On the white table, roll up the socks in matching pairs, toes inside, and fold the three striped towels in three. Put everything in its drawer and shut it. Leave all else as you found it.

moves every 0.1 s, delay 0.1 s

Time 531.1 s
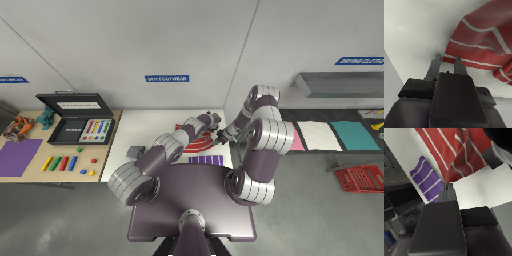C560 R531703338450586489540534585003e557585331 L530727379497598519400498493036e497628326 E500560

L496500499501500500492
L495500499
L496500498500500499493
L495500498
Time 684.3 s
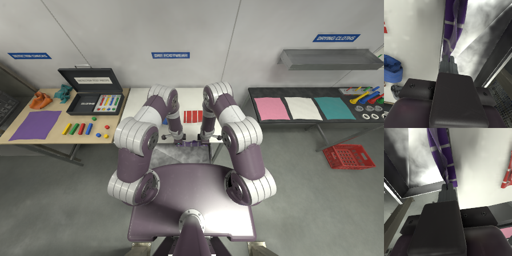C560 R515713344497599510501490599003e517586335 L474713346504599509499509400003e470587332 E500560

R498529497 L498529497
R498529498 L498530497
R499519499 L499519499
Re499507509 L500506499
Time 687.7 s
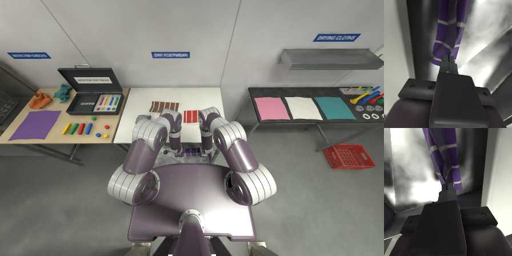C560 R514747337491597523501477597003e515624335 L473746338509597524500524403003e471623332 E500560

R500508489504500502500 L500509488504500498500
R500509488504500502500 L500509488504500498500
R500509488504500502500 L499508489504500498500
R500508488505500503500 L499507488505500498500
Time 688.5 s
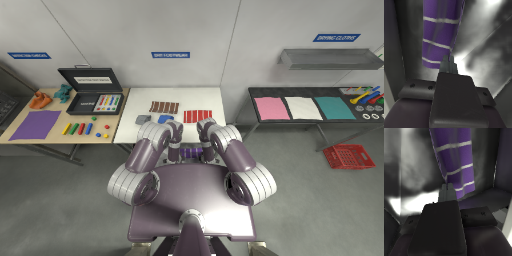C560 R514755328485592535504465594003e513637328 L473754330515592535502535406003e472635325 E500560

R500505489505500503500 L500506489505500497500
R500503492 L500503492
hold
hold
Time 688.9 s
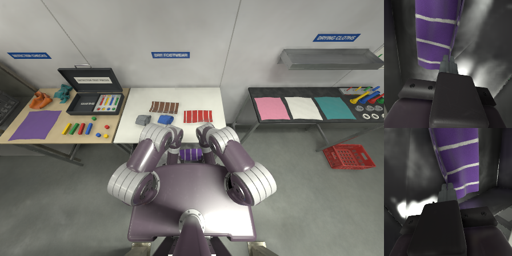C560 R514756325482590540505460592003e513641326 L473756326518590540503540408003e472639323 E500560

hold
hold
R501493501497500499500 L499491501498500501500
R501484503495500498500 L499483503496500503500
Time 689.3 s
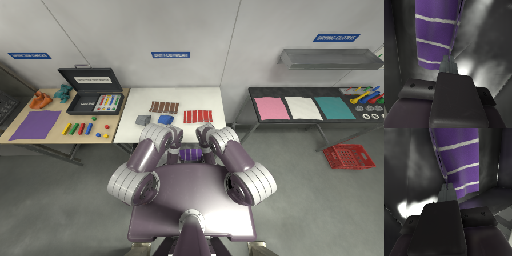C560 R514756325482590540505461592003e513639326 L473756326518590540503540408003e472637324 E500560

R500480506494500497500 L500480505494500504500
R500480507494500496500 L500480506493500503500
R500480508494500496500 L500480508494500503500
R500480509494500497500 L500481510495500503500
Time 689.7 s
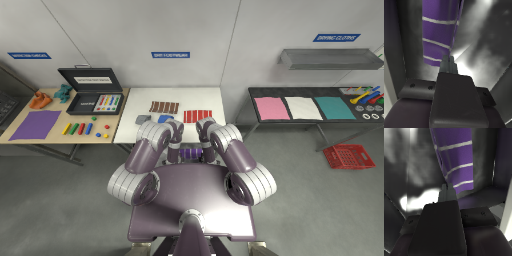C560 R514748328486594532503468595003e512627331 L473747329514594532501532405003e473626328 E500560

R500481510494500497500 L500482511495500503500
R500483511495500497500 L500483511495500503500
R500489508497500498500 L500489507
hold
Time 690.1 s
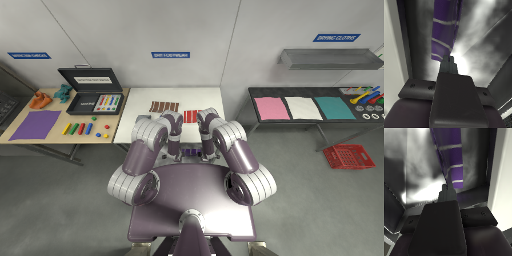C560 R514741332490596524502476597003e513618334 L473740333510596525500525403003e473617331 E500560

L500499499499500500500
hold
L500499500500500500500
hold
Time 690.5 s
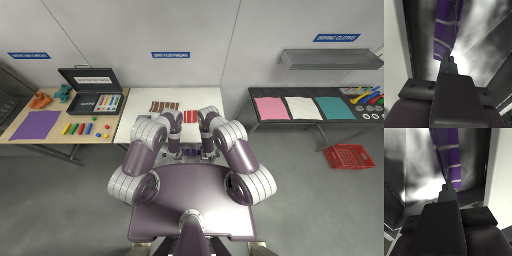C560 R514740332490597524502476597003e513618334 L473740334510597524500524403003e472616331 E500560

hold
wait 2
Le499499496
Le497499491
Re500500501 Le496498487
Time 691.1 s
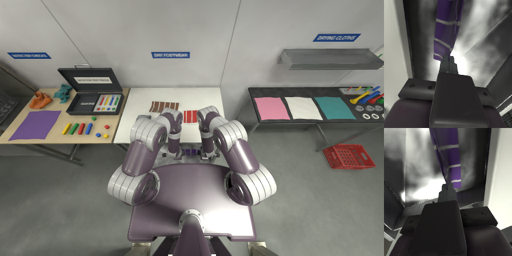C560 R514741332490597524502476597003e513618334 L473740334510597524500524403003e472617329 E500560

R500500497 L500500498
R500502493500501500500 L500502493500499500500e499503491
R500505490 L500504490
R500506488501501501500 L500505488501498499500
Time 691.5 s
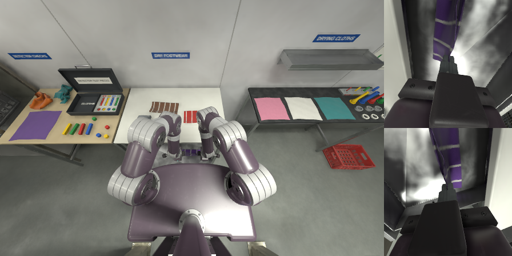C560 R514742331490597524503476597003e512620333 L473742332509597524501524403003e471618325 E500560

R501506488501502501500 L500507488
R501507489 L500507489501499499500
R500507489501502501500 L500507489501498499500
R500508489 L500507490
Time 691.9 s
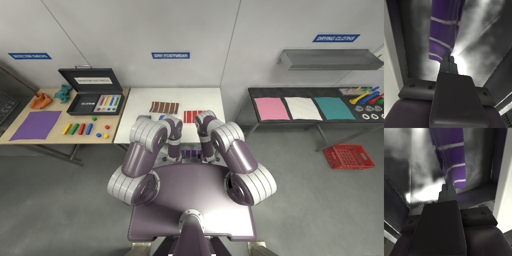C560 R514745327490596525505475597003e510625331 L473745328510596526503525403003e473622323 E500560

R500508490502502500500 L500508490502498500500
R499508491502503500500 L500509490502497500500
R500509491502503500500 L500509490502497500500
R500510491503502500500 L500509491503498500500
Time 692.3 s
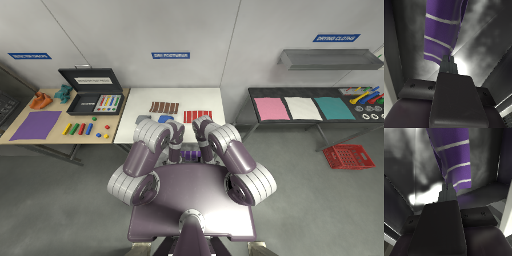C560 R514750322491595528509473596003e507630328 L473749324509595529507528404003e475627320 E500560

R500510491502502500500 L499510492503498500500
R500510492502502500500 L499510493502498499500
R500510493501502501500 L500511493501498499500
R501511493501503502500 L500511493501498499500e501512491
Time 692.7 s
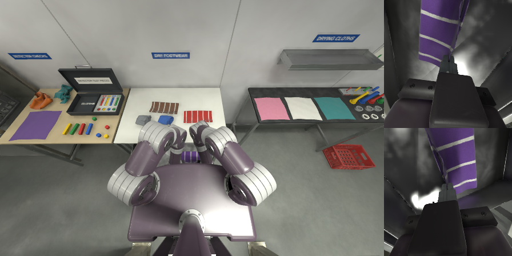C560 R514754320492595531511470595003e504636323 L473753321509594531510531405003e477633317 E500560

R500510494 L500510494501498499500e498510489
R500506496 L500505496
L500501498
hold
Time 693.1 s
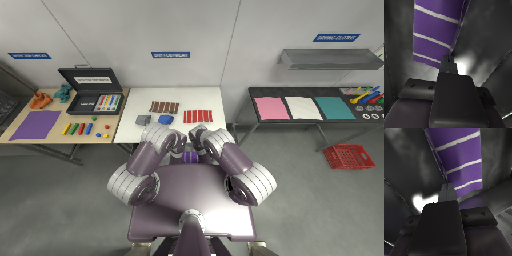C560 R514756318491594532514469594003e504638322 L473756319509594532512531406003e476635314 E500560

hold
R500501499500500500510 L500499500500500500510
R500501499500500500507 L500499500500499500507
R500500500
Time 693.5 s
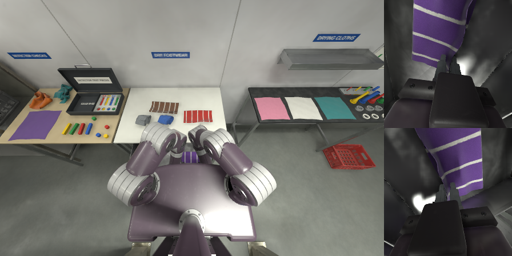C560 R514757318491594532514469594010e504639322 L473756319509594532513531406010e476635314 E500560

L501499499500500500500
R500499499500500500510 L500499499500500500510
hold
L500500499
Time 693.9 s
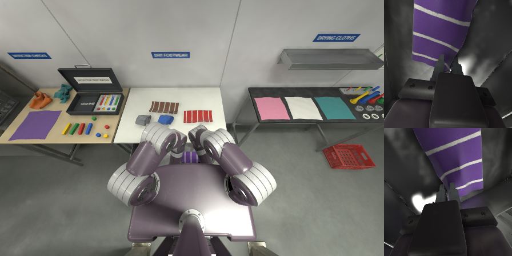C560 R514757318491594532514469594020e504639322 L473756319509594532513531406020e476635314 E500560

hold
R500499498 L500499498
R500498495498500501500 L500498495499501499500
R500497491497500502504 L500497491498501499504
R500496489497500502500 L500496489497500498500
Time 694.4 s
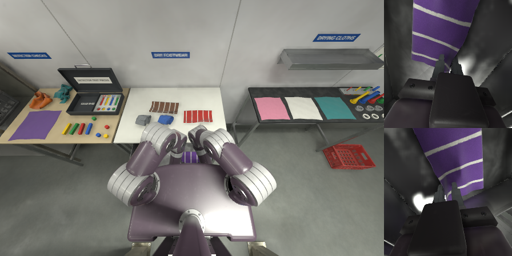C560 R514756317490595530514471595021e504638322 L473756318510594531513530405020e476634314 E500560

R500493490497499502505 L500493489497501499508
R500486493497498501500 L500486492497502500500
R500478495497497500505 L500478496497503500505
R500472497497496500500 L500472498496504500500
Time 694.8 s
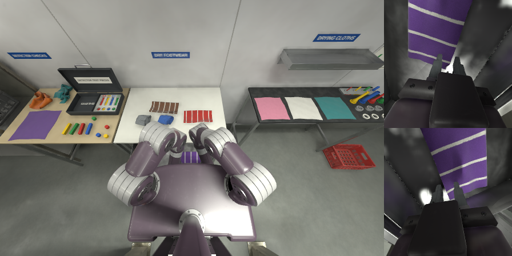C560 R514752313488596526513475596034e504633324 L473751315511596527511526404034e476629316 E500560

R500470499497496499500 L500470499496504500500
R500471502497497498500 L501471501497503501500
R500473504497498497505 L501473504497502503505
R501474509497498497500 L501474509497502503500
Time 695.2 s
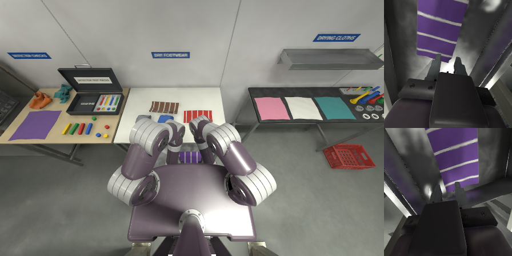C560 R514740314488597521508480598039e505620328 L473739315512597522506521402039e475615319 E500560

R501474513497498497503 L501474513497502503503
R501474517496497497500 L501474517496502503500
R500475520497498497503 L501475520496503503503
R501476523497498497500 L501475524497503503500
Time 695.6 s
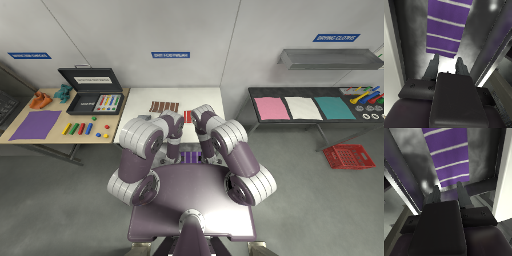C560 R514728321492598515503485599045e509605332 L473727322508598516502516401045e473602322 E500560

R501478522497498497500 L501478522497502503500
R501487513 L501487513
hold
hold
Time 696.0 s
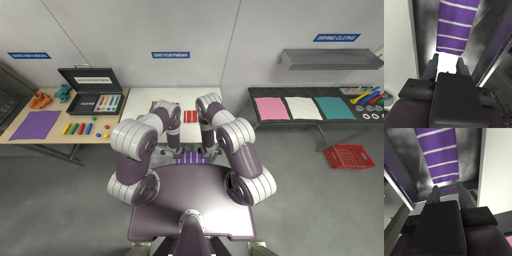C560 R515722327494599512501488599045e512597333 L474721328506599513499513401045e472595323 E500560

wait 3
L500500499
R500499499
hold
hold
R504490517499500499500 L505491516
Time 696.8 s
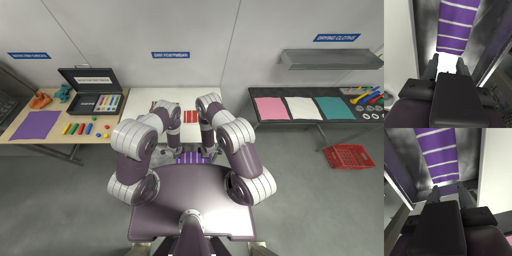C560 R515722327494599513501487599045e512597333 L474722328506599513499513401045e472596323 E500560

R508482535499500498503 L511483533499500501503
R510481543498500498500 L513481542498500502500
R510486541498500498500 L513486541497500501500
R510490539 L512491539498500501500
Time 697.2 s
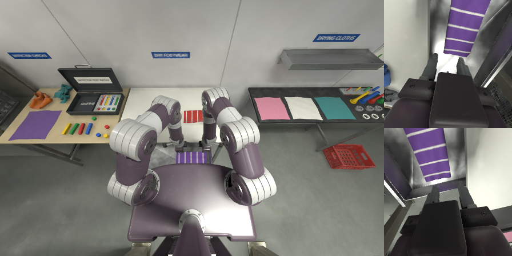C560 R518716341496599510501490599048e520589336 L478716341504599511499511401048e472590326 E500560

R509494537499500499500 L510495537499500501500
R509496536499500499500 L510496536499500501500
R509497536499501499500 L510497535
R510498534499500499500 L509498534499500500500
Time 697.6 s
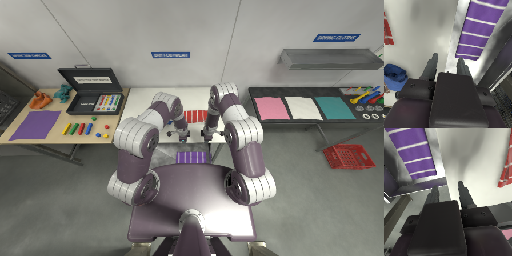C560 R522714356498600508501492600048e526588339 L482714357503600508499508400048e472592330 E500560

R510498532499500499500 L508499531499500500500
R506498520 L505499519
R502499506 L502499506
hold
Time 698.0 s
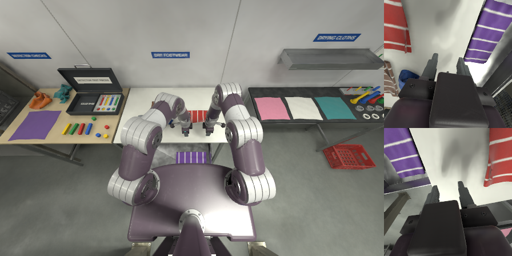C560 R525714367499600506501494600048e529590340 L485714367503600506499506400048e472596332 E500560

L499498498
hold
hold
hold
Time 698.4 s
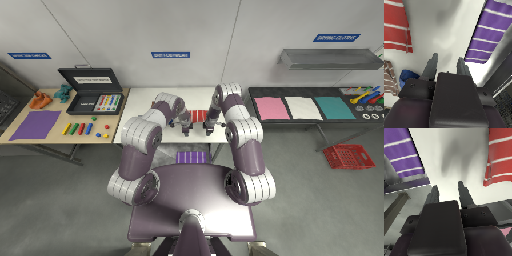C560 R525714367499600507501493600048e529590341 L485713368503600507499507400048e472595332 E500560

L500499500
hold
hold
hold
